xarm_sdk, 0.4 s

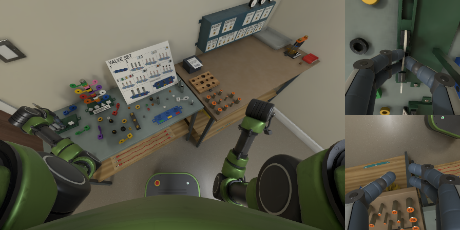R 384 -391 915, 0 0 -100, -37 93 0, 20, tips 0 -19 145, 12 18 147, -12 18 147. L 437 679 827, 0 0 -100, 88 48 0, 0, tips 0 9 144, 12 -6 146, -12 -5 146. Base. Head 0 60. Camera 99 1 1551, 50 0 -87, 0 -100 0
right.set_servo_cartesian([383.5, -390.8, 915.3, -179.7, 0.0, -158.1])
right.set_gripper_position(135)
right.move_thumb(0.0, -19.4, 145.3)
right.move_index(11.5, 17.7, 146.7)
right.move_middle(-11.5, 17.7, 146.7)
left.set_servo_cartesian([437.4, 678.9, 826.8, -179.9, 0.0, 118.7])
left.set_gripper_position(0)
left.move_thumb(0.0, 9.2, 144.5)
left.move_index(11.5, -5.6, 145.7)
left.move_middle(-11.5, -5.1, 145.9)
base.move(0.0, 0.0, 0.0)
head.move(-0.1, 60.0)

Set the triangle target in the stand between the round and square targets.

right.set_servo_cartesian([383.5, -390.7, 915.3, -179.8, 0.0, -158.1])
right.set_gripper_position(137)
right.move_thumb(0.0, -19.4, 145.7)
right.move_index(11.5, 18.2, 147.0)
right.move_middle(-11.5, 18.2, 147.0)
left.set_servo_cartesian([434.4, 679.3, 825.5, -180.2, 1.4, 117.6])
left.move_thumb(0.0, -1.4, 139.7)
left.move_index(11.5, 2.4, 142.1)
left.move_middle(-11.5, 3.7, 142.1)
base.move(0.0, -0.1, 0.0)
